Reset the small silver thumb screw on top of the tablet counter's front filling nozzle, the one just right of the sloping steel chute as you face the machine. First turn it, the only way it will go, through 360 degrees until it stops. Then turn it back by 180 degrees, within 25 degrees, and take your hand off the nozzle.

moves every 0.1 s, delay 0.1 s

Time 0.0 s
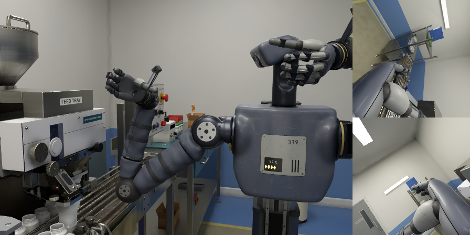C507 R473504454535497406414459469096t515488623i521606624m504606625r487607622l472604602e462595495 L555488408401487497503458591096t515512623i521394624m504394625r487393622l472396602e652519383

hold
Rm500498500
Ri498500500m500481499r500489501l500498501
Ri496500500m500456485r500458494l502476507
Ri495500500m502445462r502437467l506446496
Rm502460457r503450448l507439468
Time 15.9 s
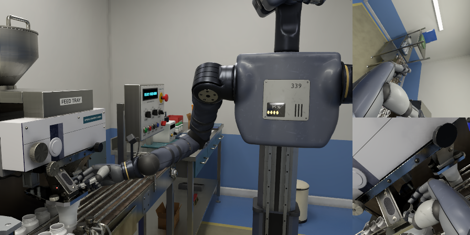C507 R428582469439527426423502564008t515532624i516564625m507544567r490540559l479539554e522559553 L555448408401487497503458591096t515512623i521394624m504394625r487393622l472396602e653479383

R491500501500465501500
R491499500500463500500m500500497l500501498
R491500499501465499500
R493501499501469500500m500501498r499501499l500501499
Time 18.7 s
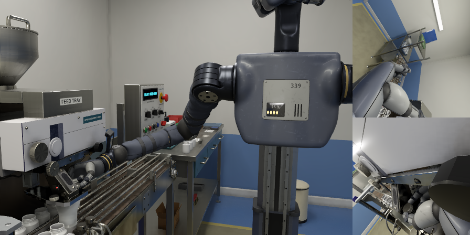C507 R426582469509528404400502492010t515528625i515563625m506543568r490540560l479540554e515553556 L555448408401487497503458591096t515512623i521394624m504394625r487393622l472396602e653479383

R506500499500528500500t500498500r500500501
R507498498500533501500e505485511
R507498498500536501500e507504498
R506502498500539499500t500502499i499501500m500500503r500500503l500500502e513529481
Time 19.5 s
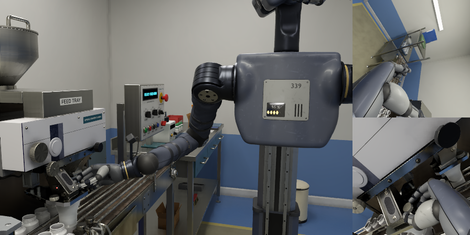C507 R428582468438527426424502565010t515530624i515567625m506543573r491540566l479539559e523561551 L555448407401487497503458591096t515512623i521394624m504394625r487393622l472396602e652479383

R494500501500486500500t501511496i502486496m500500497r500500497l501500497
R492500502500472500500t502517495i503482495
R492500502500464500500t501512497i501490498m500500497r500500497
R492500501500464500500t501515496i501490498m500500497r500500497l501500497
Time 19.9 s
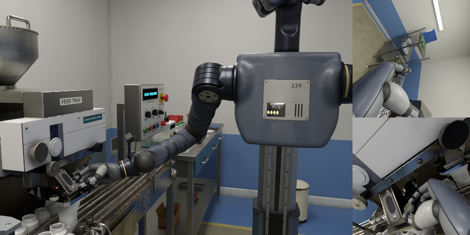C507 R427581469458527413410501544009t515530624i516563624m506543571r490540563l479539557e519551559 L555448408401487498503458591096t515512623i521394624m504394625r487393622l472396602e653479383

R493500500500466500500t501517495i501488497m500500497r500500497
R494501500500471500500t502519494i502486496m500500497r500500497
R495501500500477500500t503521493i503484495m500500497r500500497l500500498
R497501500500485500500t501511497i501492498m500500499r500500499l500500499
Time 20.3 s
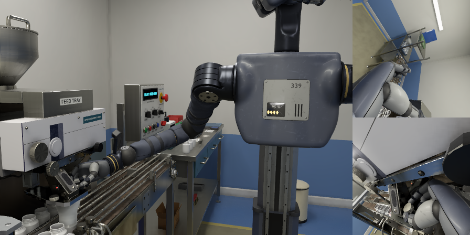C507 R426581469501527404400501499008t515530624i515563625m507543567r491540560l480539555e515554556 L555448408401487497503458591096t515512623i521394624m504394625r487393622l472396602e653479383

R498500501500495500500t499500500i499500500m500500502r500500501l500500501
R501500501501507500500t499498500i499502500m500500502e509501501
R504501501501519499500t500498500i500502500
R506500500500527500500
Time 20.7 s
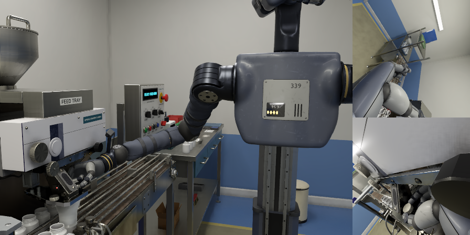C507 R426582469502528404400502499012t515527624i515565625m507543568r491539561l479539555e517553557 L555448408401487497503458591096t515512623i521394624m504394625r487393622l472396602e653479383

R506498498499531501500i500501500e501481513
R506498498499534501500e504501500
R506502498500537500500e517530481
R506502498501533499500t500505500i500497500m500500506r499501505l500500505e520541471
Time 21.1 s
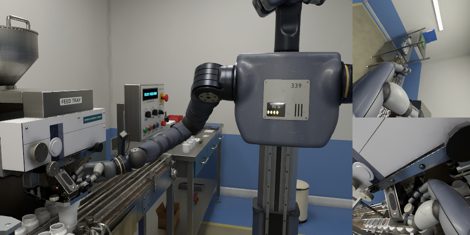C507 R427581469458527413410501544013t515527624i515566625m507543568r491540561l479539555e521554556 L555448408401487497503458591096t515512623i521394624m504394625r487393622l472396602e653479383

R504501497501521499500
R502500498500511500500t500505500i500497500
Rt500505499i501494499m500500501l500500501
Rt501512496i502486496m500500497r500500497l500500498
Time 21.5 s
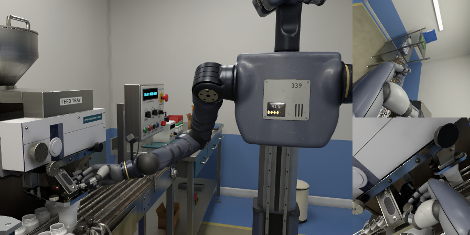C507 R428581469437528428425502566010t515530625i515566626m507543574r490540566l479539560e524562550 L555448407401487497503458591096t515512623i521394624m504394625r487393622l472396602e653479383

Rt502520493i503479493l501500497
R499500500m500500497
Rt502521493i503480493m500500497r500500497l501501497
Rm500500497
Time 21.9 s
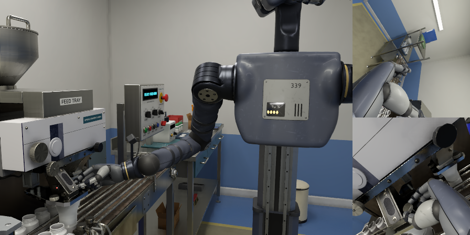C507 R428581469436527428426502567008t515531624i515563625m507543571r490540563l479539557e525563549 L555448408401487497503458591096t515512623i521394624m504394625r487393622l472396602e653479383

R499501500m500500497r500500497l500500498
Rm500500497r500501497l500500498
hold
Rm500500497r500501497l500501498
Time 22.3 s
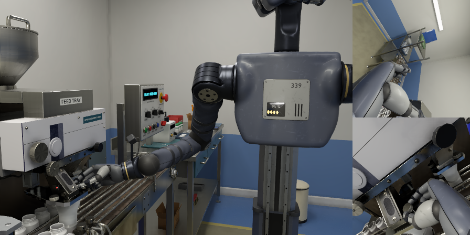C507 R428582469436527428426502567008t515531624i515563625m507543567r490541559l479540554e525563549 L555448408401487497503458591096t515512623i521394624m504394625r487393622l472396602e653479383

hold
hold
R498501499500498500500m500501498r500501499l500501499
R497501499500494500500
R494501500500482500500
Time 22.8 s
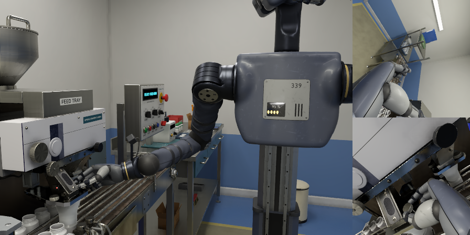C507 R428582469439527426423501564008t515531624i515563625m507544563r490542556l478541552e524561551 L555448408401487497503458591096t515512623i521394624m504394625r487393622l472396602e653479383

R491501500500468500500
R490500500500462500500
R491501499500463499500
R492502498501466499500
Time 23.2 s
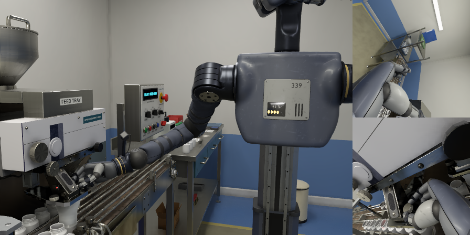C507 R427581469475527407404501527008t515530624i515562625m507544563r490542556l478542552e519551558 L556448408401487498503459591096t515512623i521394624m504394625r487393622l472396602e653479383

R494501498501472500500
R495501498500480500500t501517495i502486496r500501499
R497501498500490500500t500506499i501495499r500501500
R500501499500500500500t500499500i500501500r500499500e501503498
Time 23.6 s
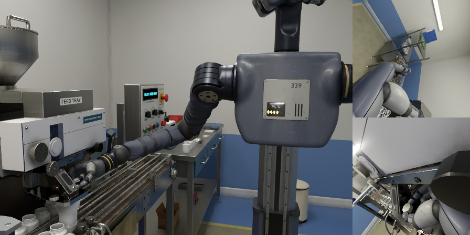C507 R426582469509527404400502491010t516529625i515562625m507544563r490543556l478542551e513553556 L555448408401487497503458591096t515512623i521394624m504394625r487393622l472396602e653479383

R503501499500513500500t500498500i500502500r500499500e515500503
R505501498500525500500t500498500i500504500
R507499498500531500500
R507498498499535501500t500500499i500501500e504495505
